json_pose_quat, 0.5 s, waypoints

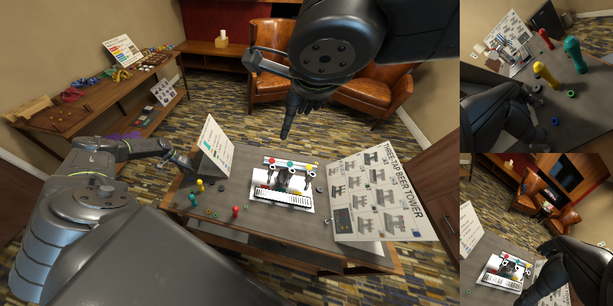R 407 56 569, 0 0 -100, 100 0 0, 81, tips 13 -10 103, 18 89 104, 3 90 105, -11 90 102, -24 88 86. L 395 450 76, -1 0 -100, -38 93 0, 23, tips 12 -15 104, 12 -64 105, 6 -36 62, -8 -34 55, -18 -33 50. Base. Camera 120 41 773, 56 32 -77, 49 -87 0
{"right": {"position": [0.407, 0.056, 0.569], "rotation": [0.000, -0.707, -0.707, 0.001], "gripper": 0.081, "thumb": [0.013, -0.010, 0.103], "index": [0.018, 0.089, 0.104], "middle": [0.003, 0.090, 0.105], "ring": [-0.011, 0.090, 0.102], "little": [-0.024, 0.088, 0.086]}, "left": {"position": [0.395, 0.450, 0.076], "rotation": [0.004, 0.192, -0.981, -0.002], "gripper": 0.023, "thumb": [0.012, -0.015, 0.104], "index": [0.012, -0.064, 0.105], "middle": [0.006, -0.036, 0.062], "ring": [-0.008, -0.034, 0.055], "little": [-0.018, -0.033, 0.050]}, "base": [0.000, 0.000, 0.000]}

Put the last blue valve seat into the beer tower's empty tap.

{"right": {"position": [0.408, 0.057, 0.569]}, "left": {"position": [0.394, 0.445, 0.023], "rotation": [0.000, 0.187, -0.982, -0.003], "index": [0.013, -0.064, 0.105], "ring": [-0.009, -0.034, 0.056], "little": [-0.017, -0.033, 0.049]}}
